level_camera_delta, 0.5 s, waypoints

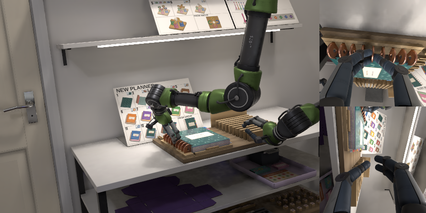R 317 393 1329, -57 -2 82, -14 -98 -11, 9, tips 0 -14 145, 12 12 147, -12 12 146. L 27 447 1438, 38 91 14, -38 2 92, 2, tips 0 10 145, 12 -10 147, -12 -10 146. Base. Camera 1295, -2 21 98, 100 8 0

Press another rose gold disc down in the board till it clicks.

R500500500500500500501t500500500i500500500m500500500 L494486497499500500498t500499500i500501500m500502500 B500500500
